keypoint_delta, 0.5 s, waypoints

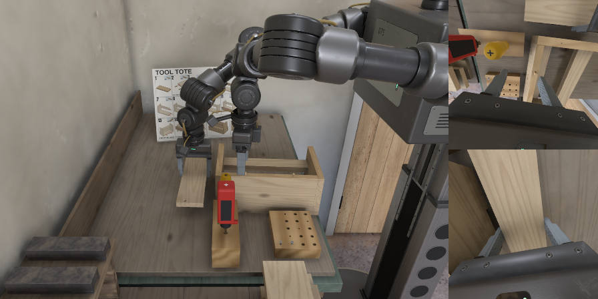R -92 663 971, -1 100 0, -100 -1 2, 79. L 55 525 817, 1 100 0, 16 0 99, 64. Base. Camera 741, 0 51 86, 100 -1 0

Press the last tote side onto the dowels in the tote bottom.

R502379498483499463521500538 L474424421491500500509500498 B500500500
